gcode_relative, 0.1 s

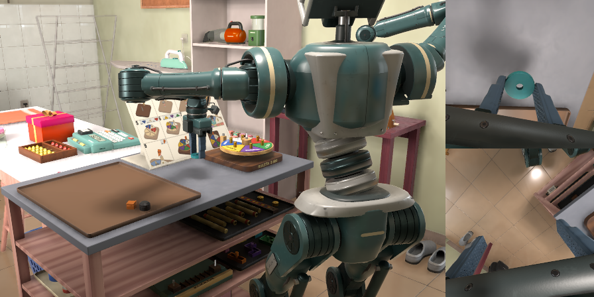R 330 -254 249, 0 0 -100, 0 100 0, 110. L 366 317 87, -1 1 -100, -95 -33 1, 43. Base. Camera -1065 612 530, 93 -25 -28, -26 -97 -1

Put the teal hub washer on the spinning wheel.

T2 G91 G1 X13.6 Y-22.9 Z5.5 A0.0 B0.0 C0.0 S33.5
